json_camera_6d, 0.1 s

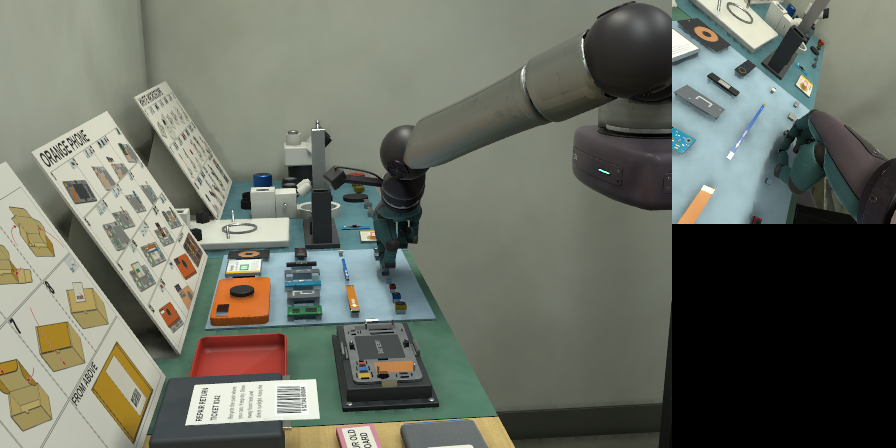R 81 71 1262, 2 97 26, -6 -26 96, 0, tips 17 36 107, 19 53 109, 7 44 69, -10 41 61, -21 40 55. Base. Camera 406, -2 -97 -25
{"arm": {"position": [0.081, 0.071, 1.262], "rotation": [-0.998, 0.035, -0.058, -0.065, -0.255, 0.965], "gripper": 0.000, "thumb": [0.017, 0.036, 0.107], "index": [0.019, 0.053, 0.109], "middle": [0.007, 0.044, 0.069], "ring": [-0.010, 0.041, 0.061], "little": [-0.021, 0.040, 0.055]}, "base": [0.000, 0.000, 0.000]}

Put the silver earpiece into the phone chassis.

{"arm": {"position": [0.081, 0.057, 1.251], "rotation": [-0.998, 0.036, -0.058, -0.065, -0.255, 0.965], "gripper": 0.000, "thumb": [0.018, 0.038, 0.105], "index": [0.020, 0.050, 0.107], "middle": [0.006, 0.043, 0.070], "ring": [-0.010, 0.041, 0.061], "little": [-0.021, 0.040, 0.055]}, "base": [0.000, 0.000, 0.000]}
